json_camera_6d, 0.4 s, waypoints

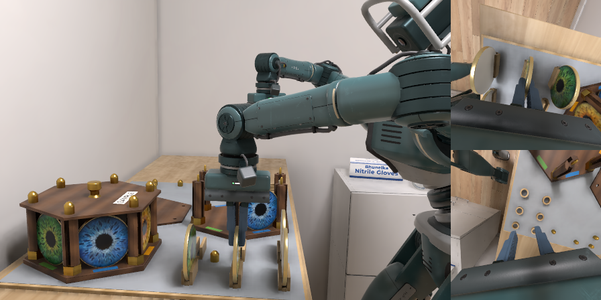R 124 -53 1343, -1 99 16, -91 6 -41, 36. L 21 157 784, -1 99 17, -99 -3 10, 6. Base. Camera 373, 1 -99 -17
{"right": {"position": [0.124, -0.053, 1.343], "rotation": [0.411, 0.150, -0.899, -0.912, 0.059, -0.407], "gripper": 0.036}, "left": {"position": [0.021, 0.157, 0.784], "rotation": [-0.100, 0.166, -0.981, -0.995, -0.029, 0.097], "gripper": 0.006}, "base": [0.000, 0.000, 0.000]}

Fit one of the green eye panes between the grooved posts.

{"right": {"position": [0.124, -0.053, 1.343], "rotation": [0.411, 0.159, -0.898, -0.912, 0.063, -0.406], "gripper": 0.036}, "left": {"position": [0.020, 0.119, 0.782], "rotation": [-0.105, 0.161, -0.981, -0.994, -0.030, 0.101], "gripper": 0.000}, "base": [0.000, 0.000, 0.000]}
